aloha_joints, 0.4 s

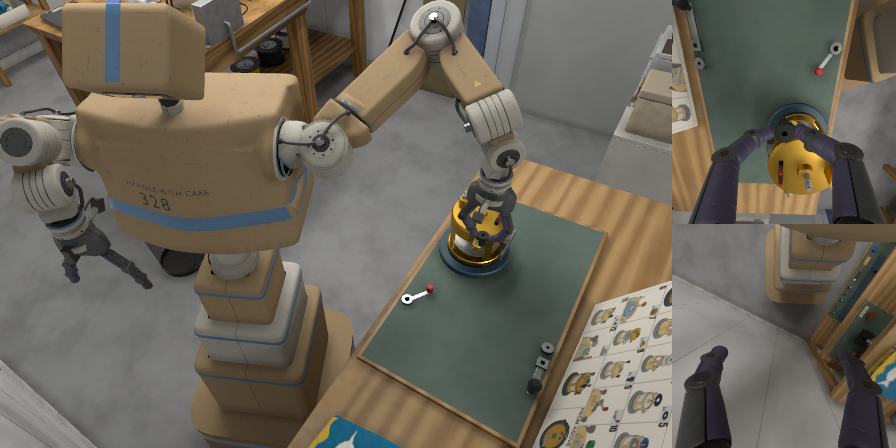R joints 134 13 -95 121 -70 38 114, 265 -101 286, 0 0 -100, 0 100 0, 126, tips 0 -74 146, 0 74 147. L joints 56 144 -73 121 -69 21 145, 15 596 194, 0 0 -100, -35 -94 0, 19, tips 0 19 145, 0 -16 146. Torso joints 484. Base. Camera 727 460 999, -66 -16 -74, -15 98 -8
[0.969, 2.512, -1.282, 2.119, -1.202, 0.358, 2.529, 0.15, 0.000, 0.019, 0.145, 0.000, -0.016, 0.146, 2.347, 0.222, -1.661, 2.114, -1.217, 0.662, 1.981, 1.00, 0.000, -0.074, 0.146, 0.000, 0.074, 0.147, 0.484, 0.000, 0.000, 0.000]

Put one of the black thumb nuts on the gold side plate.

[1.056, 2.557, -1.320, 2.130, -1.273, 0.333, 2.689, 0.03, 0.000, 0.004, 0.140, 0.000, 0.005, 0.136, 2.345, 0.220, -1.662, 2.113, -1.216, 0.659, 1.981, 1.00, 0.000, -0.074, 0.146, 0.000, 0.074, 0.147, 0.485, 0.000, 0.000, 0.000]
